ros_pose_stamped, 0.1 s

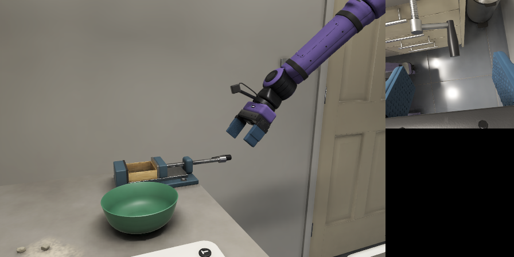R 796 162 994, 1 64 -76, 100 -1 0, 94. Camera 129 556 1176, 92 -34 -21, -34 -94 0
pose: {position: {x: 0.7957, y: 0.1625, z: 0.9936}, orientation: {x: -0.666, y: -0.662, z: -0.245, w: 0.241}}
gripper: {position: 0.0940}

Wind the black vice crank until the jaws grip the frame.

pose: {position: {x: 0.7967, y: 0.1542, z: 1.0082}, orientation: {x: -0.665, y: -0.663, z: -0.245, w: 0.242}}
